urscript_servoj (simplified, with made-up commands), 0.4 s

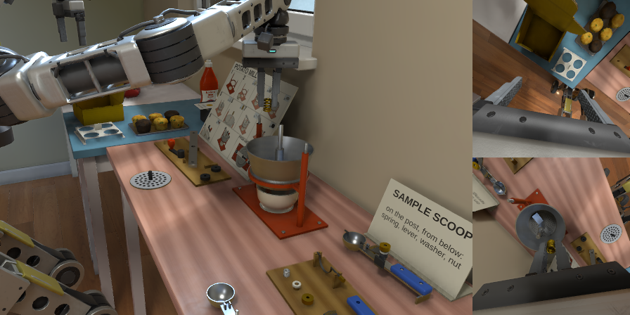R joints 114 51 -100 70 -79 104 -35, 505 -371 254, 0 1 -100, -80 60 1, 16. L joints -13 119 27 93 119 -99 24, 380 420 299, 0 0 -100, 16 -99 0, 110. Torso joints 295. Base. Camera -92 -1003 494, 58 71 -39, 78 -63 1
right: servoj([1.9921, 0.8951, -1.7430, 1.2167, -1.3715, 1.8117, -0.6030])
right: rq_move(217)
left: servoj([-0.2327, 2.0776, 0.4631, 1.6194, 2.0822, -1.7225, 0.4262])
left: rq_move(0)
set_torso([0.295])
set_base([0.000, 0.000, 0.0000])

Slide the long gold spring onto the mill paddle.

right: servoj([1.9642, 0.9107, -1.7490, 1.1543, -1.4062, 1.7911, -0.6866])
right: rq_move(255)
